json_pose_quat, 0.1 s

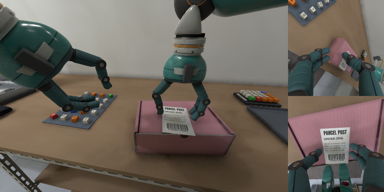R 441 -90 100, 0 -1 -100, -15 -99 1, 70, tips 0 -44 145, 12 43 147, -12 42 147. L 418 103 168, 53 -40 -75, 42 -64 64, 30, tips 0 24 146, 12 -23 146, -12 -23 147. Base. Head 0 28. Camera 199 0 275, 88 0 -47, 0 -100 0
{"right": {"position": [0.441, -0.090, 0.100], "rotation": [0.004, 0.997, -0.075, 0.003], "gripper": 0.070, "thumb": [0.000, -0.044, 0.145], "index": [0.012, 0.043, 0.147], "middle": [-0.012, 0.042, 0.147]}, "left": {"position": [0.418, 0.103, 0.168], "rotation": [0.297, 0.884, 0.303, 0.198], "gripper": 0.030, "thumb": [0.000, 0.024, 0.146], "index": [0.012, -0.023, 0.146], "middle": [-0.012, -0.023, 0.147]}, "base": [0.000, 0.000, 0.000], "head": [0.002, 0.489]}

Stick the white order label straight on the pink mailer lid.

{"right": {"position": [0.440, -0.091, 0.094], "gripper": 0.071, "thumb": [0.000, -0.045, 0.145], "middle": [-0.012, 0.043, 0.147]}, "left": {"position": [0.418, 0.103, 0.167], "middle": [-0.012, -0.024, 0.147]}}
